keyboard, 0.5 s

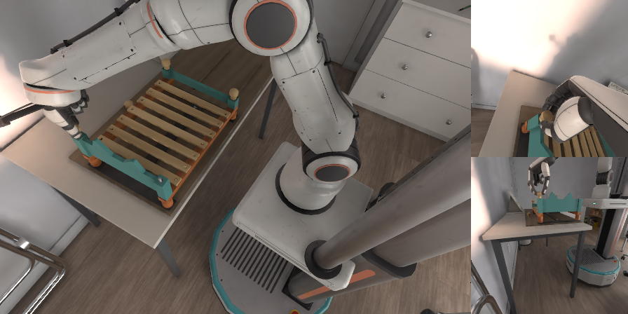R -405 630 474, 0 100 -1, -61 1 79, 24, tips 21 44 176, 34 88 178, 9 89 178, -14 57 90, -30 56 81. Base. Camera 1617, 7 84 54, 100 -8 0

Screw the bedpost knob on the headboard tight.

> a1 w1 e48 x15 ring 0 1 -5 little -1 2 -5
